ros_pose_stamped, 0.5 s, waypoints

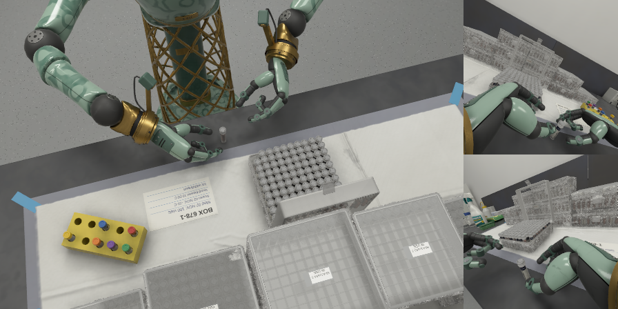R 526 -28 24, -16 83 -54, 98 19 -1, 19, tips 12 17 104, 13 62 106, 5 37 62. L 501 50 62, 29 -90 -31, -95 -31 0, 17, tips 12 -19 105, 13 -59 106, 5 -36 63. Camera 891 -72 705, -43 10 -90, 26 97 -2
right_pose: {position: {x: 0.5263, y: -0.0278, z: 0.0235}, orientation: {x: -0.562, y: -0.672, z: -0.302, w: 0.375}}
right_gripper: {position: 0.0192}
right_thumb: {thumb_x: 0.0124, thumb_y: 0.0174, thumb_z: 0.1043}
right_index: {index_x: 0.0129, index_y: 0.0619, index_z: 0.1058}
right_middle: {middle_x: 0.0049, middle_y: 0.0366, middle_z: 0.0624}
left_pose: {position: {x: 0.5007, y: 0.0500, z: 0.0622}, orientation: {x: 0.654, y: -0.476, z: 0.476, w: 0.346}}
left_gripper: {position: 0.0166}
left_thumb: {thumb_x: 0.0122, thumb_y: -0.0186, thumb_z: 0.1050}
left_index: {index_x: 0.0128, index_y: -0.0592, index_z: 0.1056}
left_middle: {middle_x: 0.0051, middle_y: -0.0364, middle_z: 0.0627}

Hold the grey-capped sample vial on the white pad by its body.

right_pose: {position: {x: 0.5324, y: -0.0273, z: 0.0235}, orientation: {x: -0.472, y: -0.726, z: -0.272, w: 0.420}}
right_gripper: {position: 0.0186}
right_thumb: {thumb_x: 0.0122, thumb_y: 0.0179, thumb_z: 0.1045}
right_index: {index_x: 0.0127, index_y: 0.0618, index_z: 0.1058}
right_middle: {middle_x: 0.0049, middle_y: 0.0367, middle_z: 0.0623}
left_pose: {position: {x: 0.5005, y: 0.0511, z: 0.0623}, orientation: {x: 0.653, y: -0.476, z: 0.476, w: 0.346}}
left_gripper: {position: 0.0165}
left_thumb: {thumb_x: 0.0122, thumb_y: -0.0184, thumb_z: 0.1050}
left_index: {index_x: 0.0126, index_y: -0.0586, index_z: 0.1057}
left_middle: {middle_x: 0.0047, middle_y: -0.0368, middle_z: 0.0625}
